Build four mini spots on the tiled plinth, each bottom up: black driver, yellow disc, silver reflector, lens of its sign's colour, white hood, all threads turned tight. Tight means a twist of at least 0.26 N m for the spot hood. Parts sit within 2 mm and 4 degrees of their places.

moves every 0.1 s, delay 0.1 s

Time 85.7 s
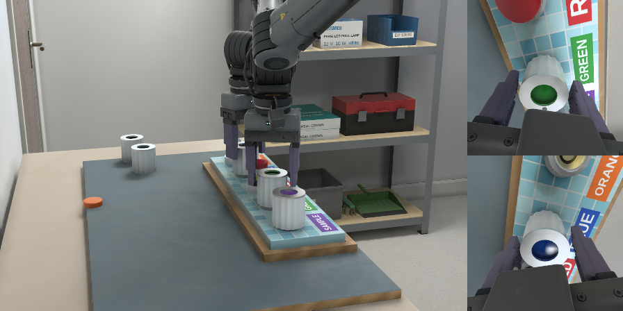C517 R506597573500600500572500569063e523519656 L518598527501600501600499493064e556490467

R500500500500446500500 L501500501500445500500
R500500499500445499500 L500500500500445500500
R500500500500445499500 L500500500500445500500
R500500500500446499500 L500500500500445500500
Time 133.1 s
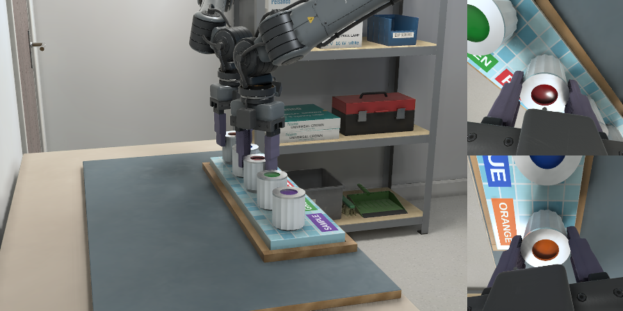C517 R501598596500600500405500468054e490518677 L512598550501600500427501569053e583497526

R500500500500556500500 L500500501501554500500
R500500500500556500500 L501500501501555500500
R500500500501556501500 L501500501501555500500
R500500500501555500500 L501500500502555500500
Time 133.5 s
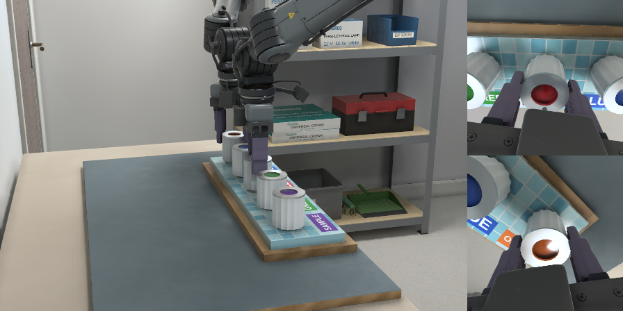C517 R501598596500600500413500550054e500519682 L512598550501600499503501600053e571493508

R500500500500555501500 L501500500502555500500
R499500500500555501500 L501500500502555499500
R499500500501555500500 L501500500502554499500
R499500501501555500500 L501500500502555499500
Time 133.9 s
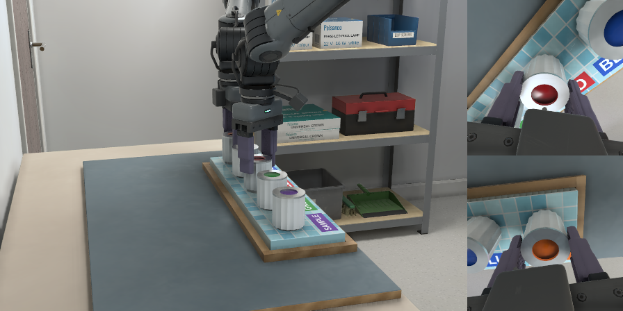C517 R501598596500600500479500598054e506520683 L512598550500600499576500565053e561490499

R499500501501555500500e510500497 L501500500501555499500
R499500501501555500500 L501500500501555499500
R500500501501555500500 L501500500501555499500
R500500501500555500500 L501500500501555499500
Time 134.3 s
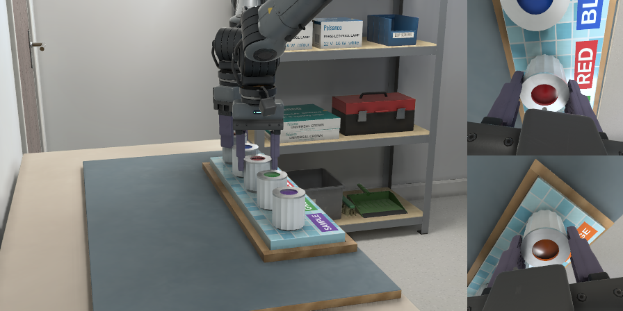C517 R501598596500600500559500581054e511520682 L512598550500600500599500487053e553487494

R500500501500554500500 L501500500500554499500
R500500501500554500500 L501500500500555499500
R500500501500555500500 L501500500500555499500
R500500501500555500500e521495484 L501501500500555499500
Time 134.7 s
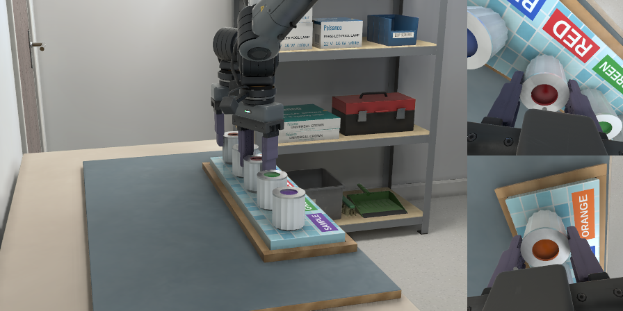C517 R501598596500600501599500511054e519519677 L512598550500600500557500418053e546486492

R500500501500555501500 L501500500500555499500
R500500501500552501510 L501500500500552499511
R500500501500539501500e520493485 L501500500500539499500
R500500501500524501500 L501500500500525499500
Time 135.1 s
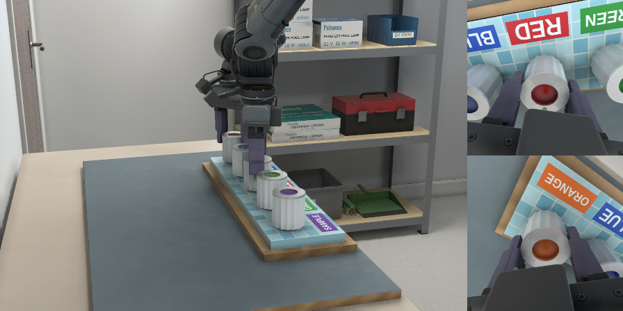C517 R501598596500600501577500436054e530516668 L512598550500600500482500402053e540484490

R500500501500511501500 L501500500500512499500
hold
hold
hold
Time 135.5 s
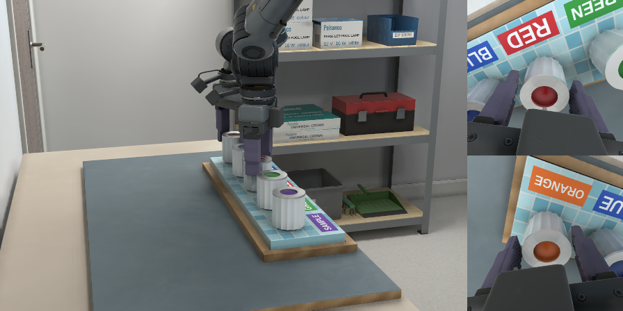C517 R501598596500600501567501425064e533515666 L512598550501600500466501406064e539484490

R500500499500500500500
R500500500
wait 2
R500500499500477500500 L500500500500477500500
R500500499500455500500e476509519 L500500500500454500500
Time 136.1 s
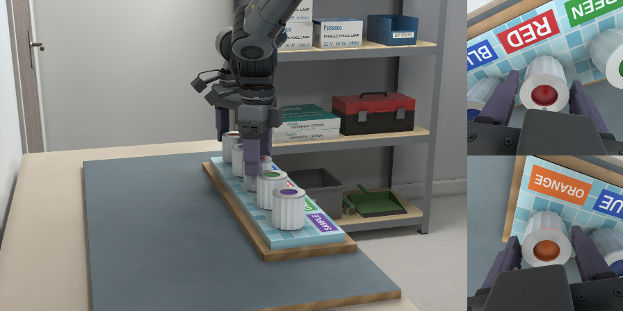C517 R501598596500600501566501425064e533515666 L512598550501600500467501406064e539484490

R500500501500448499500 L500500501499446500500
R500500501500448499500 L500500501499445500500
R500500500500448499500 L500500500499445500500
R500499500500448499500e478504517 L500500499500445500500
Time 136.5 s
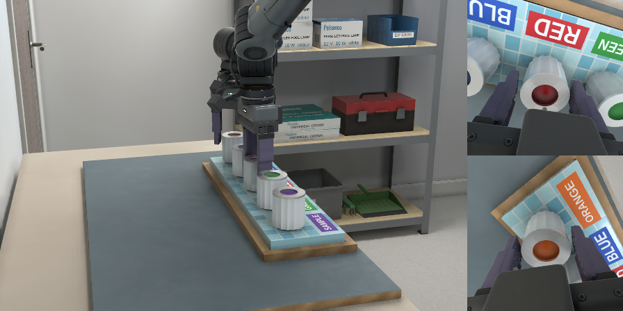C517 R500598596500600501599500489064e523518674 L512598550501600500541500409064e544485491

R500500500500448499500 L499500500500445500500
R500500500499448499500 L500500501499445500500
R501500500499448499500 L500500501499445500500
R500500500500448499500 L500500500499445500500
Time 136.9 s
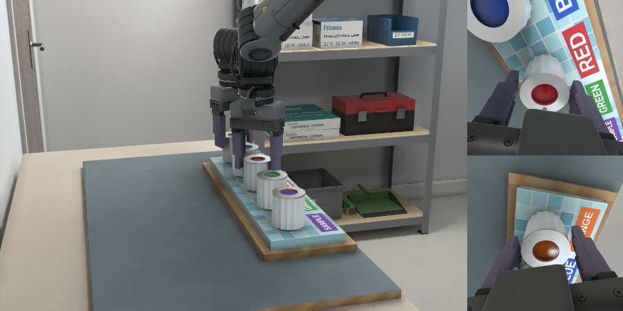C517 R500598596500600501577500564064e514519680 L512598550501600500595499469064e551487494

R500500499500448500500 L500500499500445500500
R500500500500448499500 L500500500500445500500
R500500501500449499500 L500500500499445499500e515506510
R500499500500449499500 L500500500499446499500
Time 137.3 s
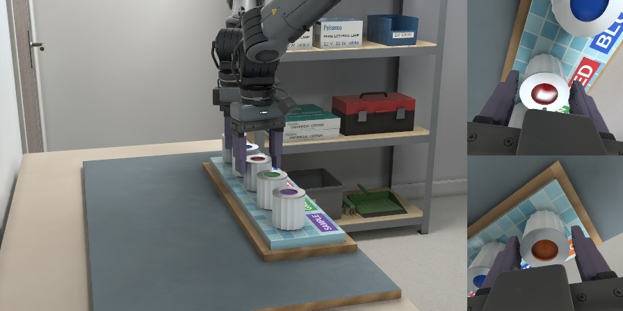C517 R501598596500600501497499600064e507520683 L512598550501600501581499559064e560490499

R500500499500448499500 L499500500499446500500
R500500499500448499500 L501500501500445500500
R500500500500448499500 L500500500500445500500
R500500500500448500500e482499494 L500500500499445500500
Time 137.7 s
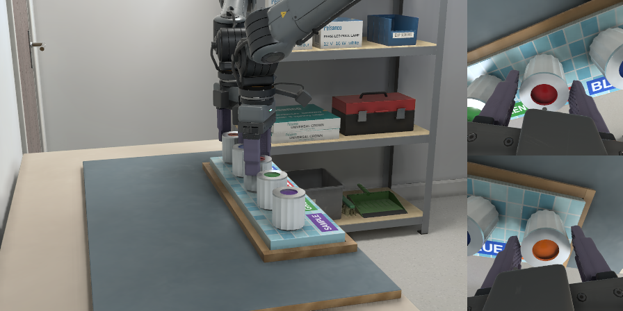C517 R501598596500600501434499575064e503520683 L512598550501600501520499598064e567492504

R500500500500448500500 L500500500499445500500
R500500501500448499500 L499500500499445500500
R501500500500448499500 L500500500499446500500
R500500500501448499500 L500500501499446500500
